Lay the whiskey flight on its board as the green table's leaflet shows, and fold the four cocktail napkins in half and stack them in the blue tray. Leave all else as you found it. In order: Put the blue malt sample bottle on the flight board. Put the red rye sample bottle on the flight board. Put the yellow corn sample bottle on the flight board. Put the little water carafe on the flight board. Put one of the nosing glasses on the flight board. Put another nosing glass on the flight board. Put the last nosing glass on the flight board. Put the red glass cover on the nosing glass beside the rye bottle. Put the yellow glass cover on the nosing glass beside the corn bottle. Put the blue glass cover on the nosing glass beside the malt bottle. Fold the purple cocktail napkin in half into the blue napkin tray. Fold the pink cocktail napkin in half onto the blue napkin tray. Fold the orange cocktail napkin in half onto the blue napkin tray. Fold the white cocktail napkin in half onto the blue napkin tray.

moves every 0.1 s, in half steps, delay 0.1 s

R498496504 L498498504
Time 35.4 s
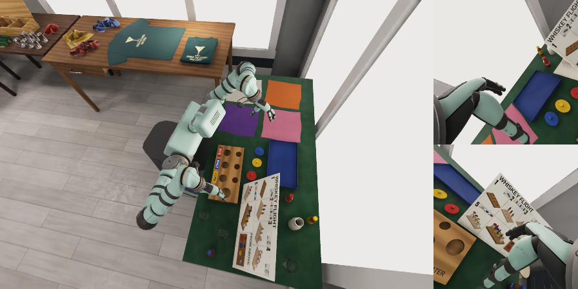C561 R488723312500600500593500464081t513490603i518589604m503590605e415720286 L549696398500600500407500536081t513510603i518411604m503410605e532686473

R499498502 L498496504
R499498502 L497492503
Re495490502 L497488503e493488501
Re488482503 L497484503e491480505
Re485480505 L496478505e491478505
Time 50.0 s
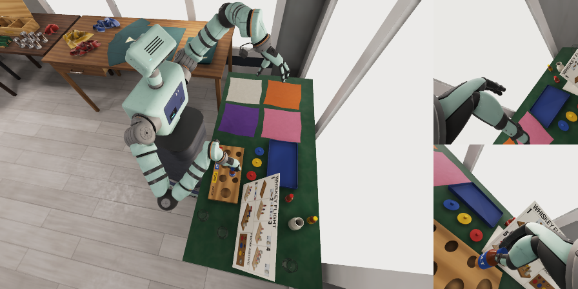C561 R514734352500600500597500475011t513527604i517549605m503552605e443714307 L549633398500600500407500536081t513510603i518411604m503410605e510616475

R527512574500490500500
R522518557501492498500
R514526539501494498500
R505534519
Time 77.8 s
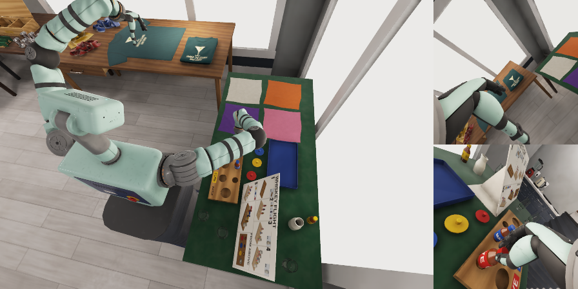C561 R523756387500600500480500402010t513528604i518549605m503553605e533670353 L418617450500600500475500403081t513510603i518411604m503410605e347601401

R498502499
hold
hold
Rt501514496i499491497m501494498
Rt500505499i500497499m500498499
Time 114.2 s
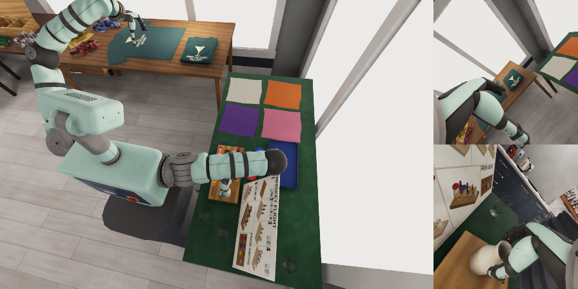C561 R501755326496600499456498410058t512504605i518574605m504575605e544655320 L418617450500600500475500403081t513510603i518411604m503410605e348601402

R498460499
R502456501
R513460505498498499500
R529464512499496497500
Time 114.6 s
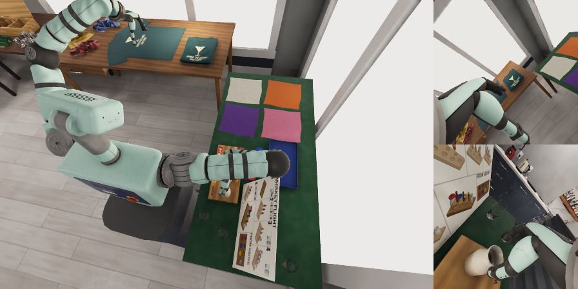C561 R502748327496600499456498410058t512504605i518574605m504575605e544650316 L418617450500600500475500403081t513510603i518411604m503410605e347601402

R551472524502494496500
R567478532502492496500
R573480537500490496500
R572482539500490496500
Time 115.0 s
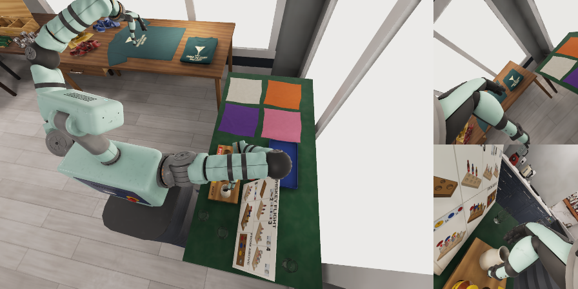C561 R517742334499600499462499408058t512504605i518574605m504575605e544644313 L418617450500600500475500403081t513510603i518411604m503410605e348601402

R570484545502488496500
R566488550501488498500
R564490553501488498500
R564492555501488498500
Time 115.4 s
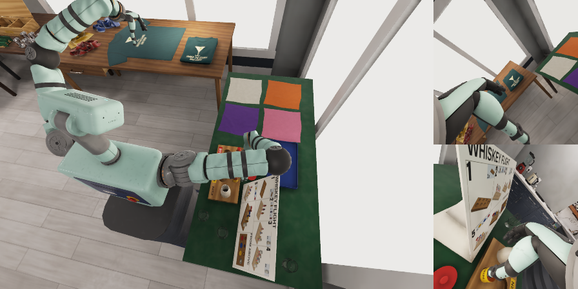C561 R532739345499600500470499405058t512504605i518574605m504575605e544645318 L418617450500600500475500403081t513510603i518411604m503410605e347601402

R565492558501488498500
R564492553501488498500i500501500e496506550
R567492541501488498500e496506540
R571492528501490498500t500499500i500502500m500501500e497510527
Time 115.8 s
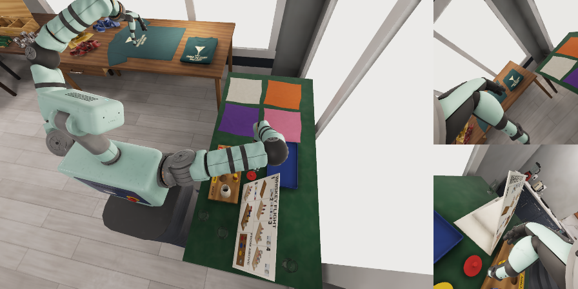C561 R547738357499600500478499402059t512504605i518575605m504575605e543646327 L418617450500600500475500403081t513510603i518411604m503410605e347601402

R576496504e499510519
R580498486t500498500i500502500m500502500
R582498476m500502500
R583498474t500498500i500502500m500503500
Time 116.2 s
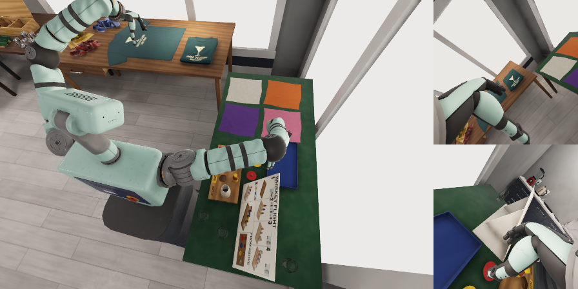C561 R565738356499600500480500402062t512502605i518577605m504576605e543648329 L418617450500600500475500403081t513510603i518411604m503410605e347601402

R583498474
R583498474t500497500i500502500m500502500
R579496473
R573498466
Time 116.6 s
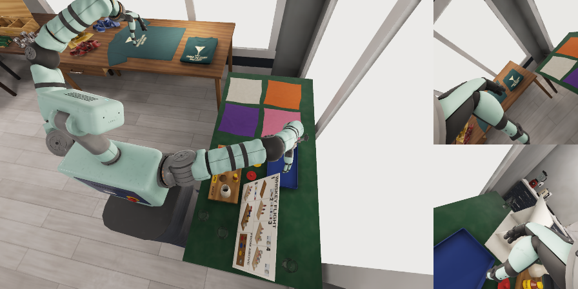C561 R584738351499600500480500402067t512499605i518579605m504579606e542654333 L418617450500600500475500403081t513510603i518411604m503410605e347601402

R550498447
R528498429499502497500
R512498416499506497500
R501500411501506498500
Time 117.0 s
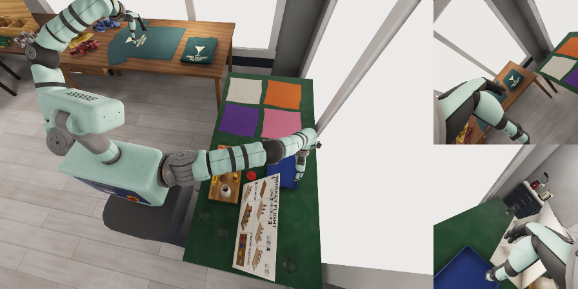C561 R592738340499600500478499402068t512499605i518579605m504579605e543656330 L418617450500600500475500403081t513510603i518411604m503410605e347601402

R497498410501504498500
R496498412500504500500
R498498412500506500500
R498498412500506500500
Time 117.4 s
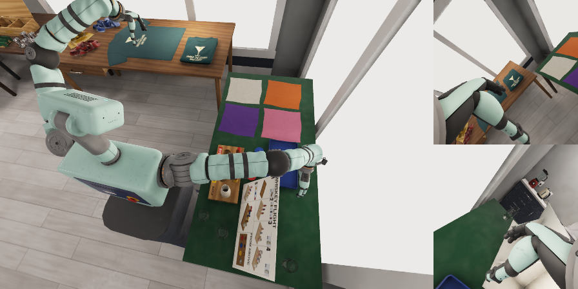C561 R592739317500600500474500403068t512499605i518579605m504579605e544651315 L418617450500600500475500403081t513510603i518411604m503410605e347601402

R492498412498504499500
R485498413498504499500
R478498413500504500500
R474500413500504500500
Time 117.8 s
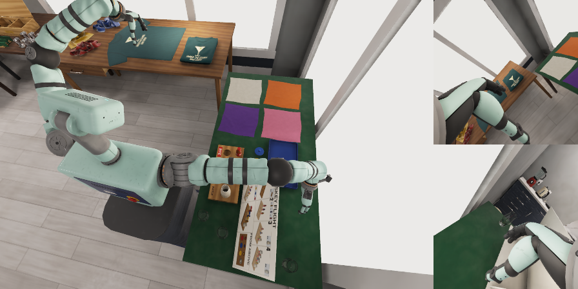C561 R591739301500600500471500404068t512499605i518579605m504579605e544647308 L418617450500600500475500403081t513510603i518411604m503410605e347601402

R473500415500504500500
R472498417
R472498417500504500500
R473498415
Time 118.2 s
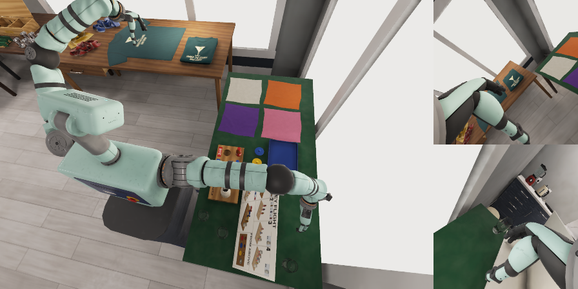C561 R585740279500600500468500405068t512499605i518579605m504579605e541641299 L418617450500600500475500403081t513510603i518411604m503410605e347601402

R473498415500502500500
R471498414500504500500
R472500417
R472500417500502500500
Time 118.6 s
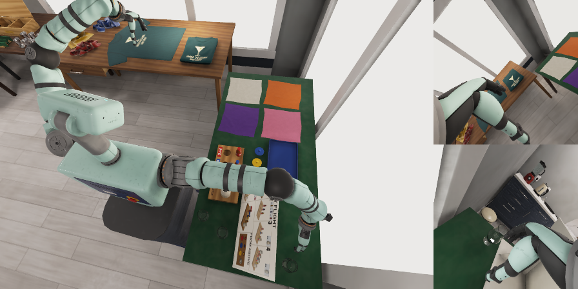C561 R579741261500600500466500406068t512499605i518579605m504579605e540640295 L418617450500600500475500403081t513510603i518411604m503410605e347601402

R473500415500504500500
R474500417
R479506432498502499500
R482514449
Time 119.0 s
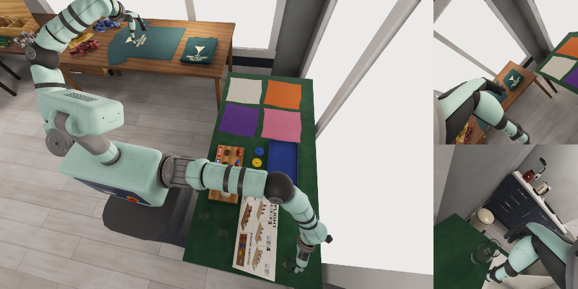C561 R575742245500600500465500406068t512499605i518579605m504579605e540642294 L418617450500600500475500403081t513510603i518411604m503410605e347601402

R489524474500502500500
R495526491
R498520499
R498510499
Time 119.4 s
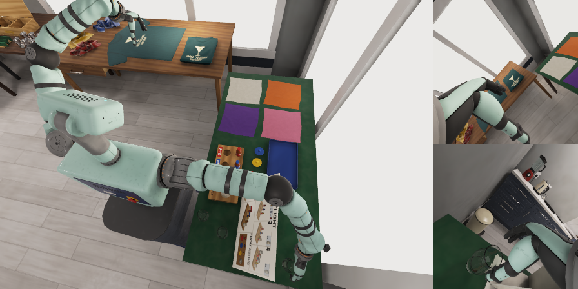C561 R573748240500600500463500407068t512499605i518579605m504579605e542649294 L418617450500600500475500403081t513510603i518411604m503410605e347601402

R498502499
hold
hold
R496500498
R496504498497500501500
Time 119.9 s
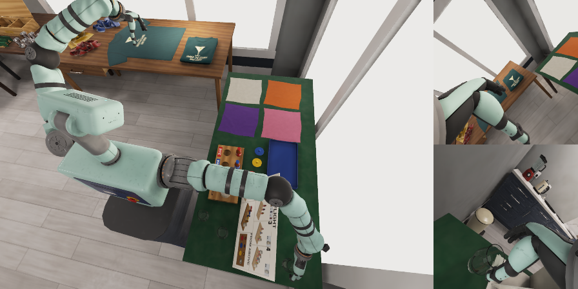C561 R573748240500600500463500407068t512499605i518579605m504579605e542650294 L418617450500600500475500403081t513510603i518411604m503410605e347601402

R496512500
R496516500497500501500t500502500i500499500m500499500
R494518498t501504501i499497501
R496520498t500502500i500498500m500498500
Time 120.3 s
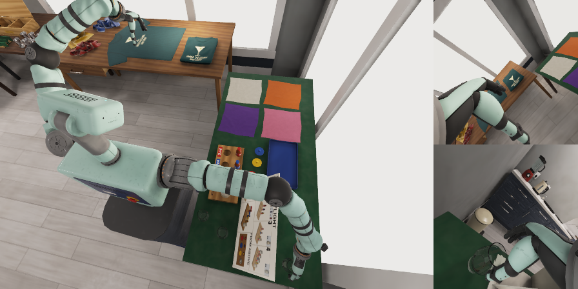C561 R573752240499600498463498407066t512500605i518578605m504579605e542654294 L418617450500600500475500403081t513510603i518411604m503410605e347601402

R496520498t500503500i500498500m500499500
R496518498t500510500i500494500m500497500
R496514498t500501500i500499500m500498500
R498506499t500506500i500496500m500496500
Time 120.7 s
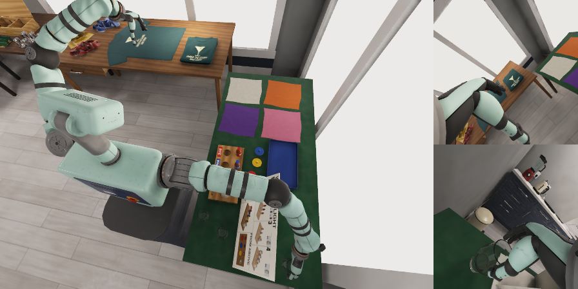C561 R572756240499600498463498407060t513504605i518575606m504577605e542658294 L418617450500600500475500403081t513510603i518411604m503410605e347601402

Rt500496500i500502500m500499500
hold
Rm500501500
hold
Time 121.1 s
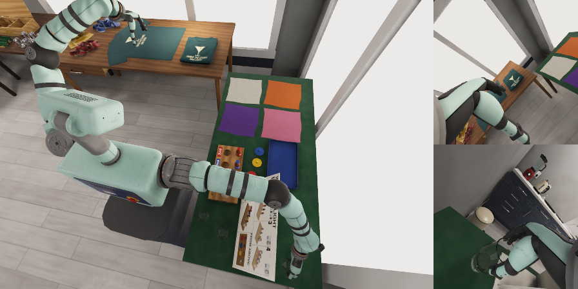C561 R572758240499600498463498407059t513504605i518575606m504575605e542659294 L418617450500600500475500403081t513510603i518411604m503410605e347601402

Ri500499500m500497500
Rt500502500i500497500m500495500
hold
Ri500497500m500495500
Rt500502500i500497500m500495500
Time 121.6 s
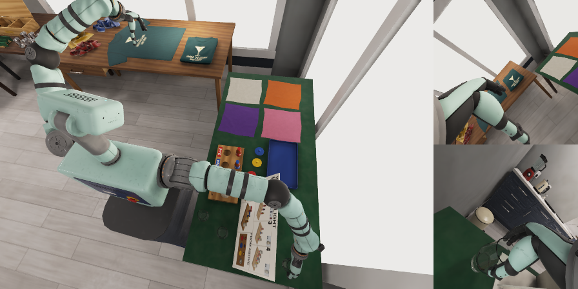C561 R572758240499600498463498407055t513504605i518573606m504571606e542659294 L418617450500600500475500403081t513510603i518411604m503410605e347601402

Rm500495500
Rt500502500i500497500m500495500
Ri500497500m500494500
Rt500502500i500496500m500499500
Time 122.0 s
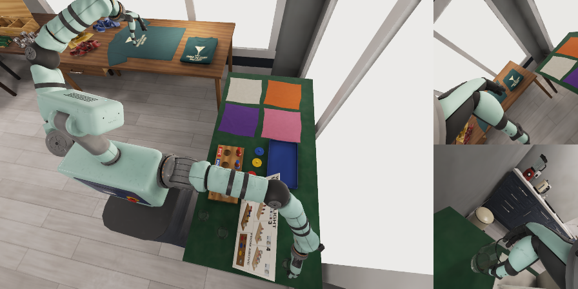C561 R572758239499600498463498407050t513506605i518570606m504566606e542659294 L418617450500600500475500403081t513510603i518411604m503410605e347601402

Rt500498499i500495499
Ri500495499
Ri500495500
Rt500506500i500497500m500497499
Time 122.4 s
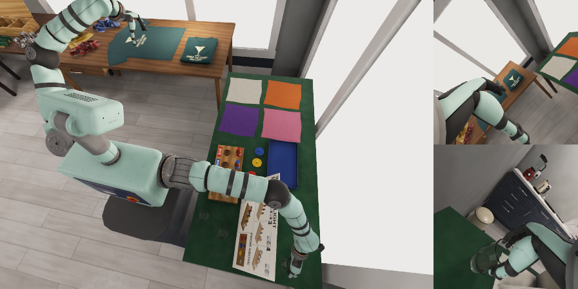C561 R572758240499600498463498407048t513504604i518564605m504565606e542659294 L418617450500600500475500403081t513510603i518411604m503410605e347601402

Rt500513500i500494499m500495499
Rt501519499i500491498m500494498
Rt501517499i499490498
Rt501518499i499488498m500492499
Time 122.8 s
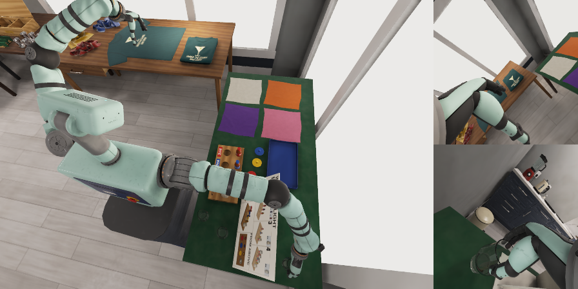C561 R572758240499600498463498407044t513507604i518563605m503563605e542659294 L418617450500600500475500403081t513510603i518411604m503410605e347601402

hold
Rt501517498
hold
R498494499
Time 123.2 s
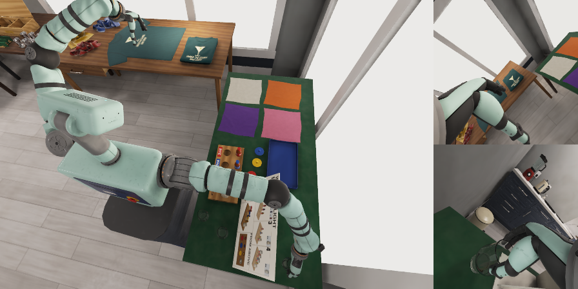C561 R572757239499600498463498407043t513507605i518563605m503563606e542659294 L418617450500600500475500403081t513510603i518411604m503410605e347601402

R498488499
R498480499
R498476499
R496478498
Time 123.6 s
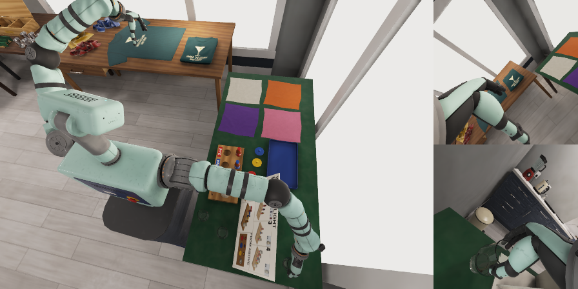C561 R573755240499600498464498407043t513506604i518562605m503562606e542656294 L418617450500600500475500403081t513510603i518411604m503410605e347601402

R496482498499500502500
R498488499
hold
hold
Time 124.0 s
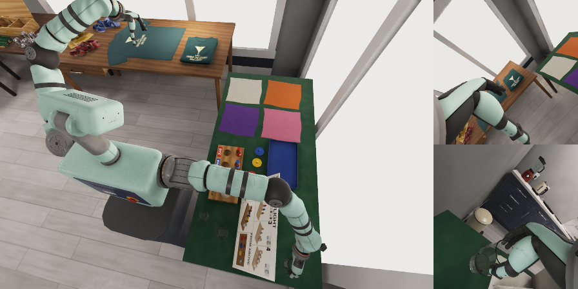C561 R572753239498600497464497407043t513506604i518562605m503562606e542655294 L418617450500600500475500403081t513510603i518411604m503410605e347601402

R499488502
R502478505
R507466509503500499500
R510456517
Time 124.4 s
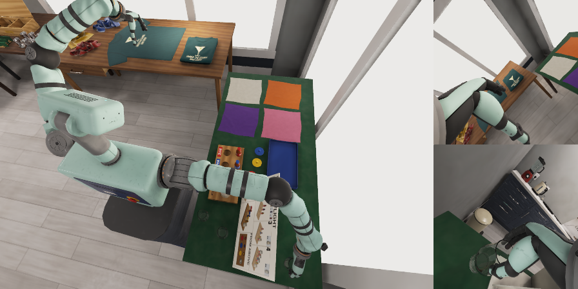C561 R573750240498600498464497407043t513506604i518562605m503562606e542651294 L418617450500600500475500403081t513510603i518411604m503410605e347601402

R513458531502498501500
R515464546504498502500
R517476557502496501500
R518486566500496500500
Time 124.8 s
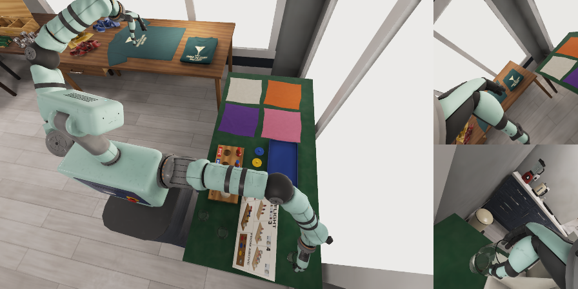C561 R577742249498600500465499406043t513506604i518562605m503562606e541643295 L418617450500600500475500403081t513510603i518411604m503410605e347601402

R518490571501496498500
R516492570
R514492569500496500500
R516490570t500518498i500490498
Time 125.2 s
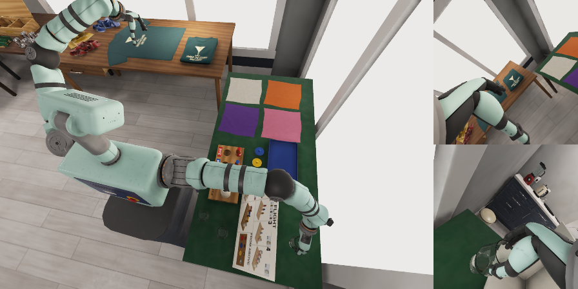C561 R581741264499600499468499405043t513506604i518562605m503562606e541641297 L418617450500600500475500403081t513510603i518411604m503410605e347601402

R516490570502496501500
R516492570502496501500
R516492570500496500500
R514492569500496500500
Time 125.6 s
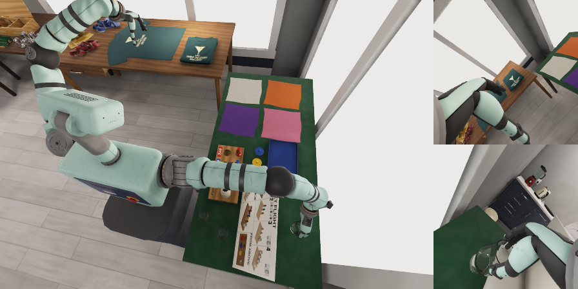C561 R585740280498600499471499404043t512507604i518562605m503562606e542642299 L418617450500600500475500403081t513510603i518411604m503410605e347601402

R516490570501496498500
R516490570501496498500e507514529
R514490569502496501500e508516534
R514490571502496501500
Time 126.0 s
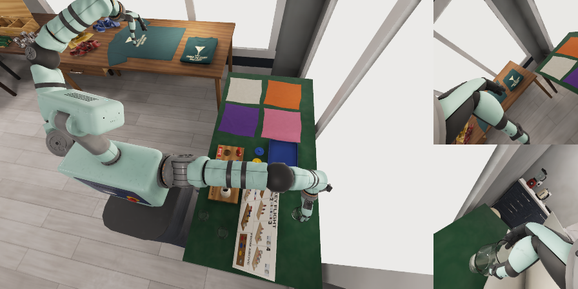C561 R589738296498600499474499404043t512507604i518562605m503562606e543645305 L418617450500600500476500403081t513510603i518411604m503410605e347601402

R512490570501496498500
R507490570501496498500
R501488570500496500500
R498488571500496500500
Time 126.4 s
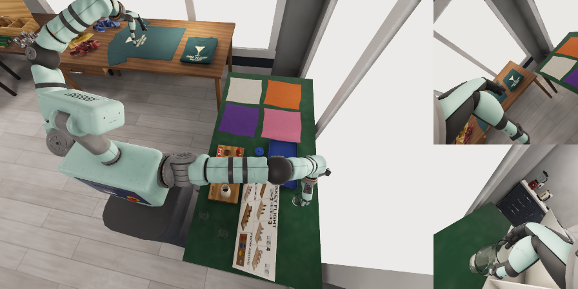C561 R592737312498600499476499403043t512507604i518562605m503562606e544648312 L418617450500600500475500403081t513510603i518411604m503410605e347601402

R496488570500496500500
R496488570500496500500
R496486572501496498500
R496486572501494498500
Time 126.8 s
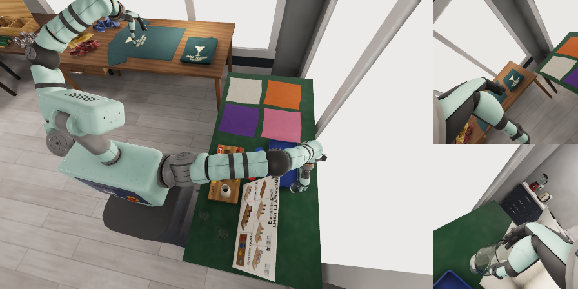C561 R592735329498600499479499402043t512507604i518562605m503562606e544651320 L418617450500600500475500403081t513510603i518411604m503410605e347601402

R496488570
R495488569500496500500
R484486563500496500500
R470486555
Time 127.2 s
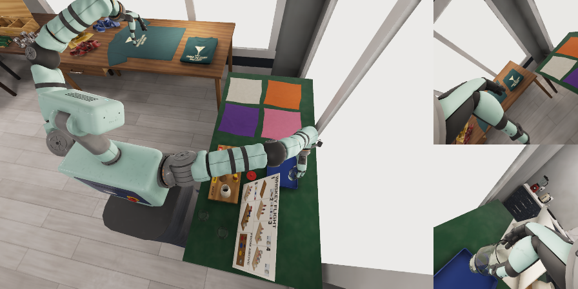C561 R591733345498600499483499401043t512507604i518562605m503562606e543654330 L418617450500600500475500403081t513510603i518411604m503410605e347601402

R455486546
R441484538
R436482534
R435484531
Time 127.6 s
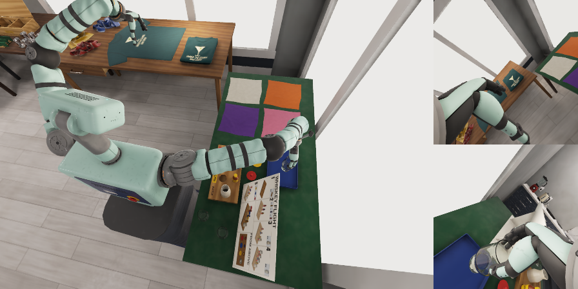C561 R581731355499600499484499401043t512507604i518562605m503562606e543649331 L418617450500600500475500403081t513510603i518411604m503410605e347601402

R434486533
R433484535
R433484535
R434484533
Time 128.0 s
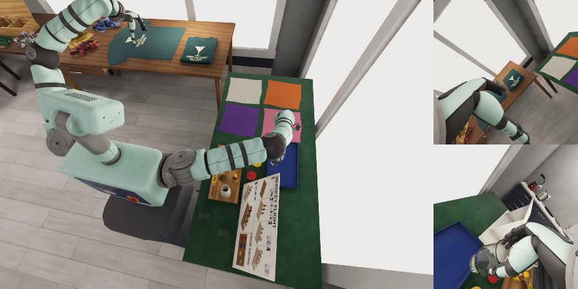C561 R566728363499600499484499401043t512507604i518562605m503562606e542646331 L418617450500600500475500403081t513510603i518411604m503410605e347601402

R434484533e495490517
R434484533e493488521
R434486533
R432488532
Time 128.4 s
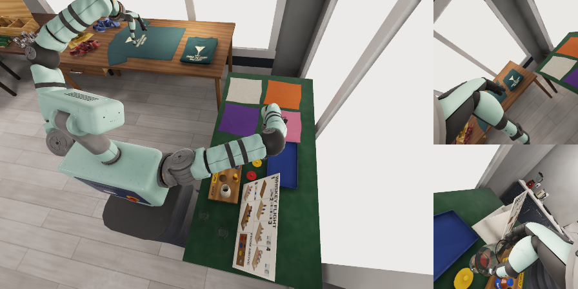C561 R552725370499600499484499401043t512507604i518562605m503562606e541644335 L418617450500600500475500403081t513510603i518411604m503410605e347601402

R433488530
R432492528
R431496525
R429498524
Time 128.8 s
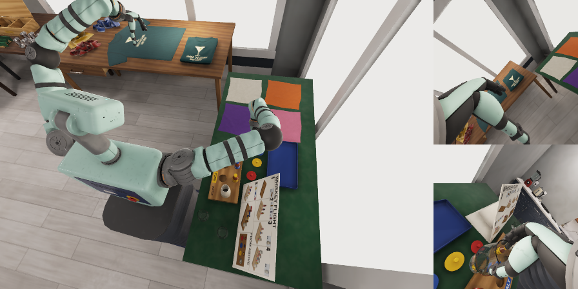C561 R538724377499600499484499401043t512507604i518562605m503562606e540645340 L418617450500600500475500403081t513510603i518411604m503410605e347601402

R429498524
R429498524
R429498524
R429498524t502518498i499490498m501493497
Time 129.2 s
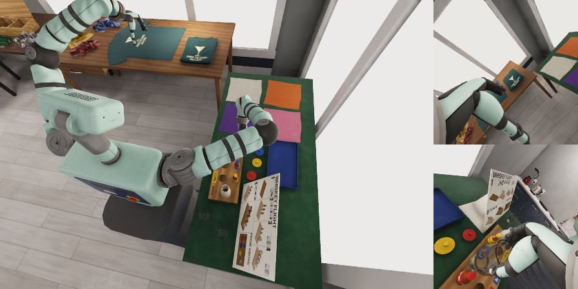C561 R524725382499600499484499401043t512507604i518562605m503562606e538647345 L418617450500600500475500403081t513510603i518411604m503410605e347601402

R432500523
R435506520502500501500
R448520515
R465534511
